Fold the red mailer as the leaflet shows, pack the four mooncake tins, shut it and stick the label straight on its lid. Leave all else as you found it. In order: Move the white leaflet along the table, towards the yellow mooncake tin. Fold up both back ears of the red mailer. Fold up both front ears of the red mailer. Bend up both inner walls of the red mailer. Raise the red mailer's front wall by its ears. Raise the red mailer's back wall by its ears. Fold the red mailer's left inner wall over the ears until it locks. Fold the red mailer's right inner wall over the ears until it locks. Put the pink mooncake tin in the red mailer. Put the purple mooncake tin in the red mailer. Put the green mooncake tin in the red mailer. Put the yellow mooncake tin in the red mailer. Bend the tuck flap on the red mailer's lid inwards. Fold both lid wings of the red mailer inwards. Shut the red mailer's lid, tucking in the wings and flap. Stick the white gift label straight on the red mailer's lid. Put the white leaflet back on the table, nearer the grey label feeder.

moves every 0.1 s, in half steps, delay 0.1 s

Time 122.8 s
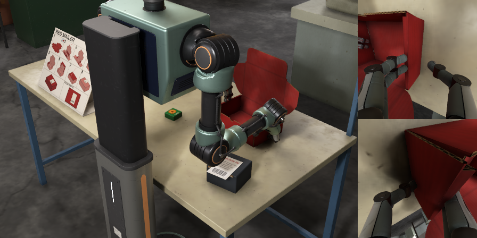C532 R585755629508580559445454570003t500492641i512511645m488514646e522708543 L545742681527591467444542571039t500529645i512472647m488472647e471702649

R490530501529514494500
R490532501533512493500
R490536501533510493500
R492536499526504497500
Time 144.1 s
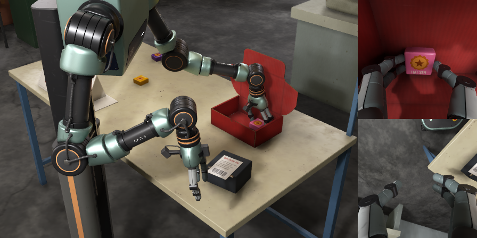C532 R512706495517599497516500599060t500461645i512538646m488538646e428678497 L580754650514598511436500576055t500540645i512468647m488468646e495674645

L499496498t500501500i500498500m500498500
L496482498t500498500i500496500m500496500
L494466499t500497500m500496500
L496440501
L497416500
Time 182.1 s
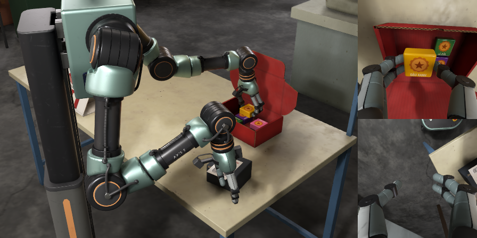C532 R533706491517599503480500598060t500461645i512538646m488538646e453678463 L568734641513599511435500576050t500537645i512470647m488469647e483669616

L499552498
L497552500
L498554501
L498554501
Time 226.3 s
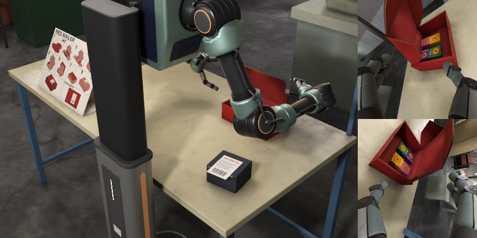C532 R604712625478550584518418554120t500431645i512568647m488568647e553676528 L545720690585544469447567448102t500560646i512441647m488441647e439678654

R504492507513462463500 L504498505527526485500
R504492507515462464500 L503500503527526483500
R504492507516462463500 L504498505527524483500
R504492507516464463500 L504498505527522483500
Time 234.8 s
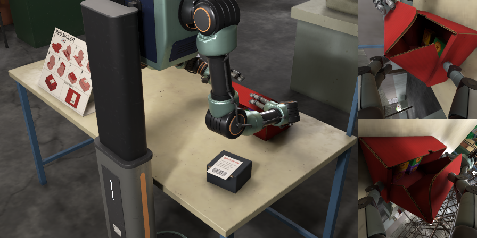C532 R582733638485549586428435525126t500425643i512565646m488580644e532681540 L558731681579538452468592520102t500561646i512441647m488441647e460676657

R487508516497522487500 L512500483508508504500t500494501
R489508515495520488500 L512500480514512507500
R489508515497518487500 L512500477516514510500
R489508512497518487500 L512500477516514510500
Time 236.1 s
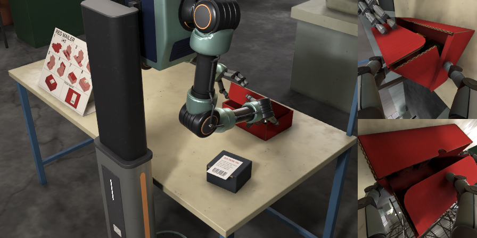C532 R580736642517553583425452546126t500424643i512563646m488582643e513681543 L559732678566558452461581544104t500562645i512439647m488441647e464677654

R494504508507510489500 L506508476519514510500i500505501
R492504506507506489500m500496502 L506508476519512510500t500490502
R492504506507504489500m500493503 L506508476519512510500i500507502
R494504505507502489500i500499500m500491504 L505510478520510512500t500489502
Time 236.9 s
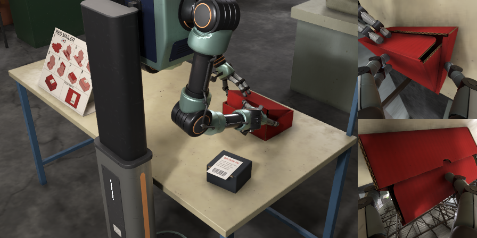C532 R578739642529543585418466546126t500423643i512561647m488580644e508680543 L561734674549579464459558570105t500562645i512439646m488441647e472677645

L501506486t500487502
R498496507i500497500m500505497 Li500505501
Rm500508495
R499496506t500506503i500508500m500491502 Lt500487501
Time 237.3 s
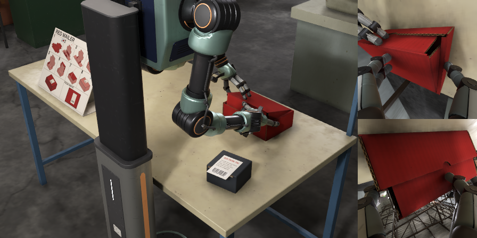C532 R578739641529542586416469543126t500423643i512560647m488578645e509680543 L561735673545583468459551575103t500561646i512442647m488441647e473677643

R500496500m500488503 L495504491500500500500i500504500
R501494492m500488503 L491506495500498500500t500487501
R504492483t500510504i500494501m500492504 L489508499503498500500
R505490478t500513504i500490501m500492504 L487508500503496500500
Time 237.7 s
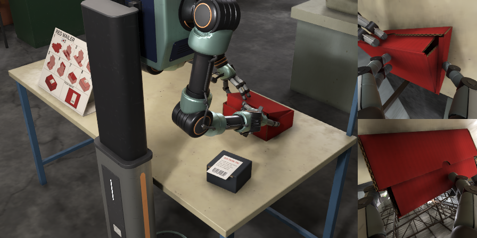C532 R578739641529542586416468544126t500422643i512568647m488577644e508680542 L560736673545584469458550575098t500557646i512442647m488441647e472677642

R507484474 L489510499503496503500t500495501
R508476470t500507502 L489514496505496506500t500499500i500503501
R509472467t500499499i500508499m500498499 L491516495506496508500t500502500
R507472468 L489516496506496508500t500505500i500502501
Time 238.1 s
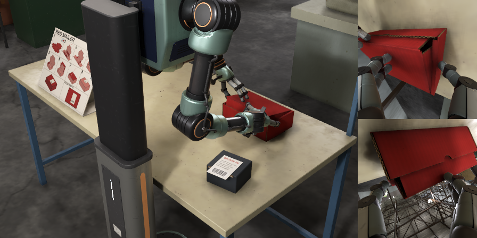C532 R580736635529542586416467544113t500434647i512559647m488569648e508680537 L558738673544586472455547576091t500550647i512443647m488441647e471678640

R511470470t500497499 L492518496504496507500t500508499
R514466473 L493520495t500507499i500502500
R515464474 L495518497503498503500t500505499i500501500
R514464476 L495518497501496504500
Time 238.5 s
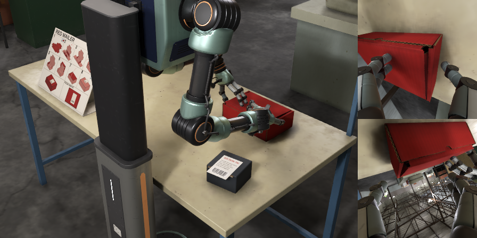C532 R582730629529542586417467544119t500431646i512567647m488568646e509679529 L557742673541588476451543575098t500557646i512443647m488441647e471678639

R514464476 L495518497501496504500
R512468477 L496516498503498503500i500501500
R508478485 L497510497
Li500503501
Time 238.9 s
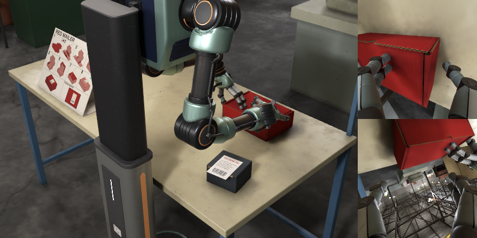C532 R585722624528542586416467544120t500431646i512567646m488568646e511678523 L556746673539589477448542574102t500560646i512440646m488441647e471678638

hold
L499506498503500503500i500505502
Li500506502
L497504497i500507502
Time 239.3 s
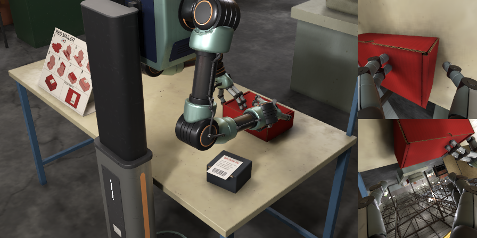C532 R586721623529542586416467544120t500431646i512567646m488568646e511678522 L556746673539589477448542574103t500560646i512437646m488441646e471678639

Li500508502
Li500509502
hold
R495498491500500503500t500509500i500491500m500491500 L494482502t500493500i500512501m500509500
R492500478502502509500t500513500i500488500m500487500 L489442509t500489500i500514501m500512500
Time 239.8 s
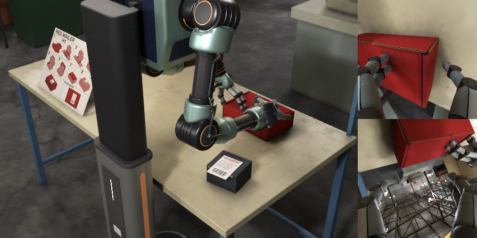C532 R586721623528542586417466544119t500431646i512567647m488568646e511678522 L556746672539589477448542574103t500560646i512439646m488441646e471678639

R487502466503502513500i500488500m500488500 L490416513498496501500i500512500m500512500
R485502460503502516500t500507500i500488500m500488500 L496414514491490502500t500494500i500511500m500512500
R483502454504504520500t500504500i500488500m500487500 L507430515481482503500t500496500i500511500m500512500
R483506449505504522500t500504500i500488500m500488500 L521452516473474502500t500495500i500512500m500512500
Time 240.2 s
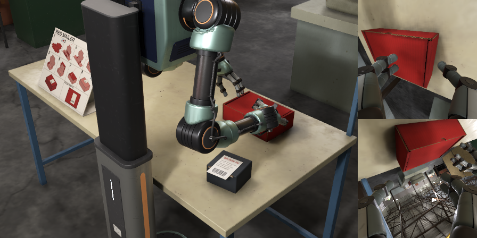C532 R583722616525543587422457544090t500444646i512551647m488552646e512676515 L555730675539589475443544569076t500549646i512456647m488456646e470678639

R482506447505504522500t500506499i500488500m500488500 L530468514466468503500t500493500i500512500m500512500
R481506443505504525500t500508499i500488500m500488500 L534472513461462504500t500492500i500512500m500512500
R480504441505504525500t500509500i500495500m500495500 L534474513460462505500t500491500i500512500m500512500
R478504440505504525500t500510500i500495500m500495500 L535476510459462503500t500488500i500513500m500512500
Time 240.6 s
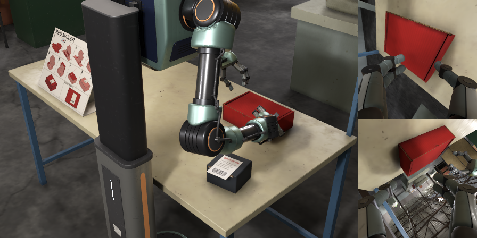C532 R580724604520544588432442545068t500452645i512537647m488537646e514671502 L562723678544582464427556540054t500541646i512470647m488470647e474676648

R477506441505504525500t500509500i500496500m500496500 L535474510459460503500t500488500i500513500m500512500
R478506443505504525500t500502500i500499500m500499500 L533476511461460504500t500488500i500508500m500510500
R480506441505504525500t500507499i500493499m500493499 L534476513461462504500t500488500i500506500m500505500
R480506441505504525500t500503500i500499500m500499500 L536476512460462502500t500487500i500504500m500504500
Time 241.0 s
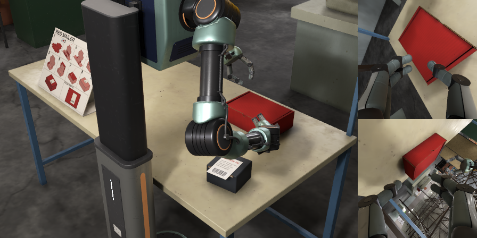C532 R575725591515544589446429544057t500460645i512534647m488534647e517663490 L570718680553571454420559499027t500527646i512482647m488483647e477672655

R478506443505504525500t500505500 L535476510461462504500t500497499i500505499m500504499
R479506444505504525500t500508499i500495499m500495499 L533476509461462504500t500489496i500511496m500511497
R478506443505504525500t500502500i500501500m500501500 L533476509460460505500t500497499i500503499m500502499
R478506443505506525500 L535474510460460505500t500489497i500506498m500505498
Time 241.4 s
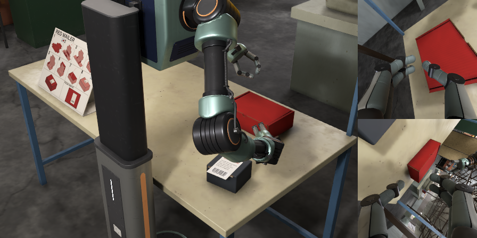C532 R571727579509543590462418543045t500468645i512530646m488530646e522654481 L578712683565559452424550459008t500516644i512490645m488490645e480670659

R478504443505506525500 L535474510460462502500t500501502i500495502m500495502
R480506441505504525500 L533476509460462502500
R480506441506504526500 L533476509460460505500
R478506443506504526500 L533476509461462504500
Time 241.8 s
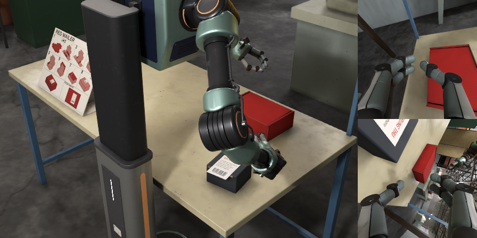C532 R566728566504541591480411541049t500466645i512533646m488533646e525647475 L587707685577547456440530426010t500514645i512488646m488487646e481669660

R478506443505504525500 L533476509461462504500m500499500
R478506443505504525500 L533476509461460504500
R484504456504504517500 L526478507469468503500
R491500479502502509500
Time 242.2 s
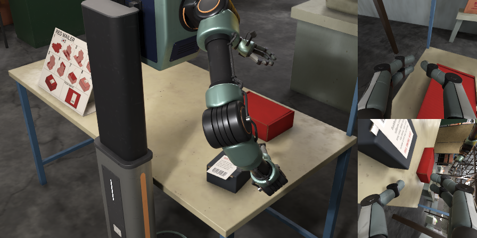C532 R562730554500538593498407538049t500466645i512533646m488533646e527642472 L595702687586539468463503407012t500515645i512486647m488486647e483669657

hold
hold
hold
hold
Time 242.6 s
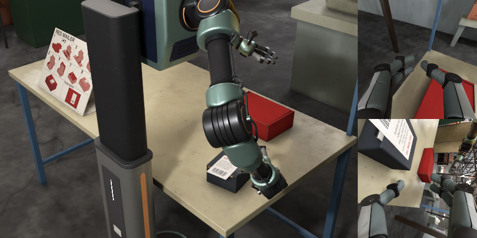C532 R562730552500537593500407537049t500466645i512533646m488533646e527642472 L596701687587538469467500406012t500515645i512486647m488486647e483669656

R496500501
L494496499
hold
hold
R498498501
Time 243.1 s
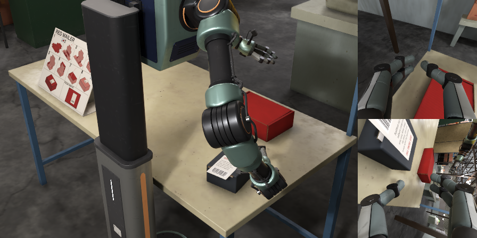C532 R561730552500537593500407537049t500466645i512533646m488533646e526642472 L595701687587538469466500406012t500515645i512486647m488486647e483670656

hold
B497502497
B486507489
B472515477
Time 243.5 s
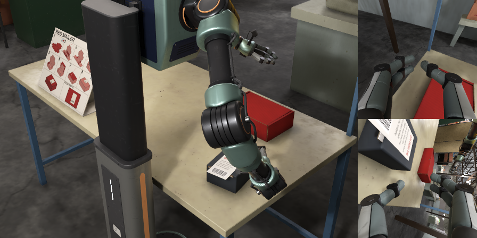C532 R561730552500537593501407537049t500466645i512533646m488533646e526642472 L596702687587538468466500406012t500515645i512486647m488486647e482669656

B461521468
L483490496 B455524463
B455524464
B461520469
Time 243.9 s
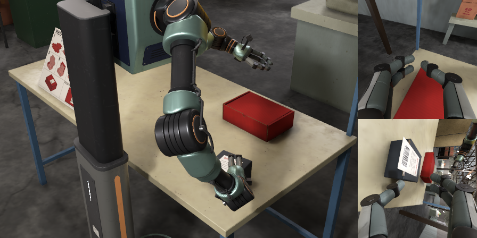C532 R542730541508537592503407537049t500466645i512533646m488533646e500642464 L588701672584538461458500409012t500515645i512486647m488486647e472670651

B474514478
B489506489
hold
L511506504498500501500
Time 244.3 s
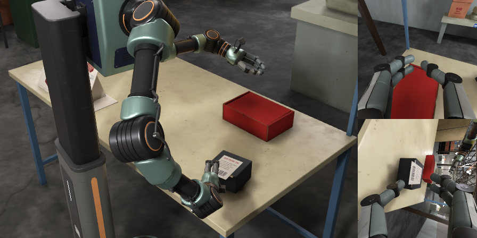C532 R524729534515537592505407537049t500466645i512533646m488533646e478642459 L579700661581538456452501412012t500515645i512486647m488486647e465669649

hold
hold
hold
hold
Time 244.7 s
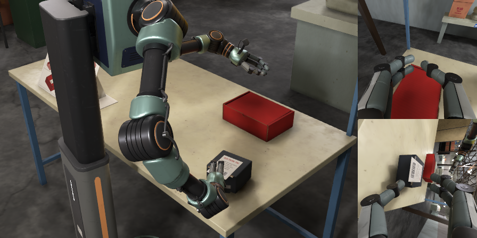C532 R528730534514537592506407537049t500466645i512533646m488533646e479642460 L582702662581538456452500412012t500515645i512486647m488486647e465669649

hold
hold
hold
R504522520512500498500t500503500i500497500m500497500
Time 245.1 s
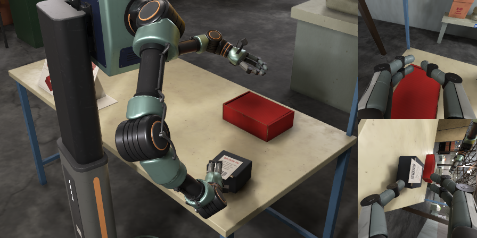C532 R526730534514537592506407537049t500466645i512533646m488533646e479642460 L581701662581538456452500412012t500515645i512486647m488486647e465669649

R506546542525500495500t500504500i500495500m500495500
R506552555529498494500t500504500
R505544553523498496500t500504500i500495500m500496500
R506532547517498499500t500504500i500495500m500496500 L498500501
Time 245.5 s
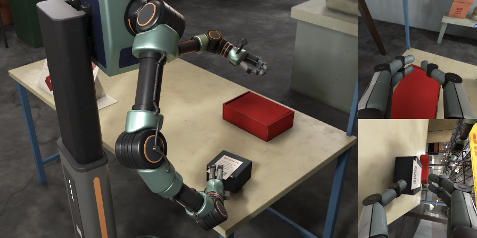C532 R528739543515521597502402521041t500470645i512529646m488529646e476658473 L581701662581538456452500412012t500515645i512486647m488486647e465669649

R504516539510500499500t500504500i500495500m500496500
R503506529t500504500i500495500m500496500
R501500523t500504500i500496500m500496500
R499498514500498500500t500504500i500496500m500496500
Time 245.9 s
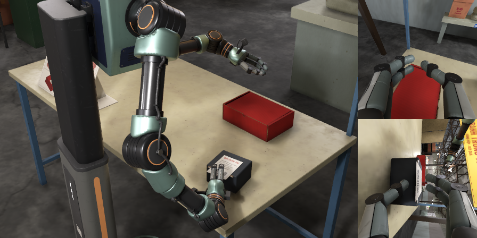C532 R530742551515514598502401514031t500475645i512523646m488524646e478668484 L581701662581538456452500412012t500515645i512486647m488486647e465669649

Rt500504500i500496500m500496500
R500500500500500500500t500504500i500496500m500496500
Rt500504500i500496500m500496500
Rt500504500i500496500m500496500
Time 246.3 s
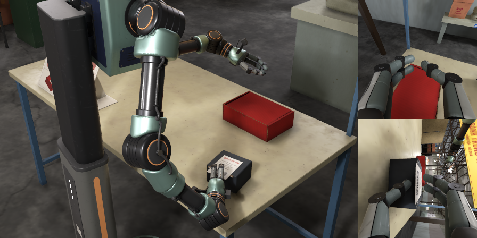C532 R530742552514514598502401514022t500480645i512518646m488519646e478668485 L581701662581538456452500412012t500515645i512486647m488486647e465669649

Rt500504500i500496500m500496500
Rt500504500i500496500m500496500
Rt500504500i500495500m500496500
Rt500504500i500495500m500496500
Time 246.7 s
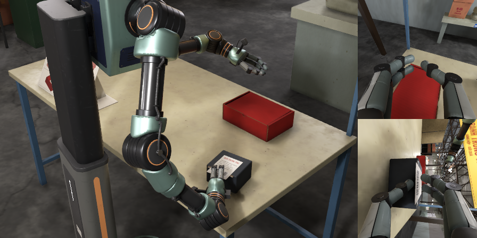C532 R530742552514514598502401514012t500485645i512514646m488515646e478668485 L581701662581538456452500412012t500515645i512486647m488486647e465669649

Rt500504500i500495500m500496500
Rt500504500i500495500m500496500
Rt500504500i500495500m500496500
Rt500504500i500495500m500496500
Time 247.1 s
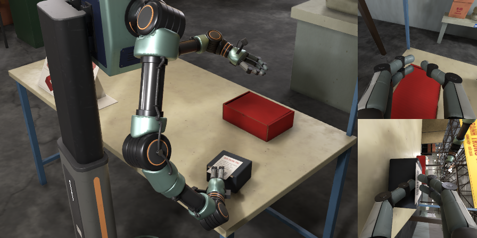C532 R530742552514514598502401514003t500489645i512508647m488510646e478668485 L581701662581538456452500412012t500515645i512486647m488486647e465669649

R497498500t500504500m500496500
Rt500499500i500500499m500495500
R497498500t500502499i500497499m500499500
Rt500505497i500495497m500498498
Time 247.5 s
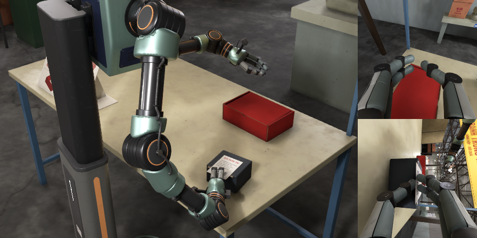C532 R530742552514514598502401514000t500490646i512506647m488506647e478668485 L581701662581538456452500412012t500515645i512486647m488486647e465669649

Ri500495498
Rt500506498
hold
hold
Ri500495498m500498500
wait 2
R497484500
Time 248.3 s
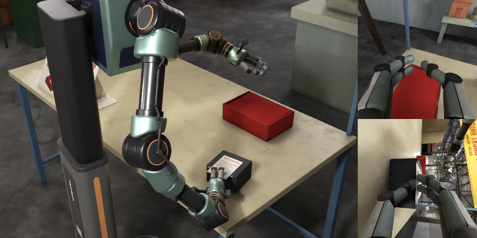C532 R530742552514514598502401514000t500492645i512506647m488506646e478668485 L581701662581538456452500412012t500515645i512486647m488486647e465670649

R499470498
R498460494 L497498500
R498452488499500498500
R496446483497500500500
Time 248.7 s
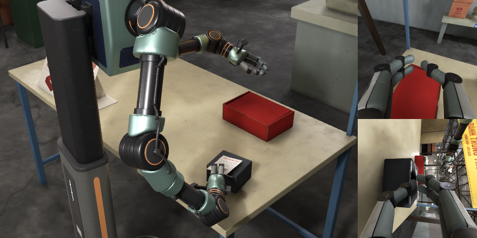C532 R530737551514514598502401514000t500492645i512505646m488507646e476665481 L581701662581538456452500412012t500515645i512486647m488486647e465670649

R497440481497500500500
R503442495497502500500 L497500500
R512446514
R522454539501502502500 L498500501
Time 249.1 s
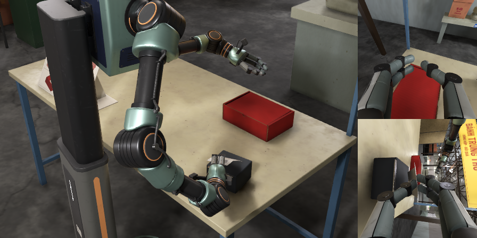C532 R530725548514517597502401517000t500492645i512505646m488507646e476654469 L581701662581538456452500412012t500515645i512486647m488486647e465669649

R534462560501504502500 L498500501
R541470578501504502500 L498500501
R545474585501504502500
R547474591501504502500 L497500500
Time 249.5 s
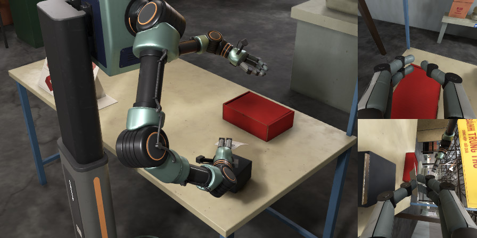C532 R536718558516517597504401517000t500492645i512505646m488507646e477656470 L581702662581538456452500412012t500515645i512486647m488486647e465669649

R546474589500504503500 L499500498
R547474588500504503500
R547474588501504502500
R546476587501504502500 L497500500
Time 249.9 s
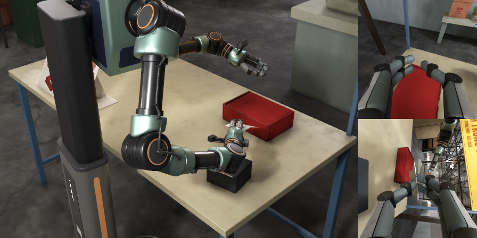C532 R548712580519516597506401515000t500492645i512505646m488507646e478667483 L581702662581538456452500412012t500515645i512486647m488486647e465669649

R547474588500506503500
R546476587 L497500500
R546474589501504502500 L497500500
R546476587501504502500
